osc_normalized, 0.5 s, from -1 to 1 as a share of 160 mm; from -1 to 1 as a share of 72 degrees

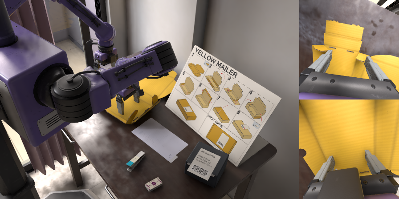R 455 -43 15, 0 0 -100, 100 0 0, 90. L 495 136 82, -11 0 -99, 99 1 -11, 94. Base. Camera -249 -766 957, 56 48 -67, 65 -76 0

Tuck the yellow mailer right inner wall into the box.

[0.000, 0.000, 0.000, 0.000, 0.000, 0.000, -0.91, -0.186, -0.001, -0.045, 0.003, -0.028, 0.001, -0.99, 0.000, 0.000, 0.000]
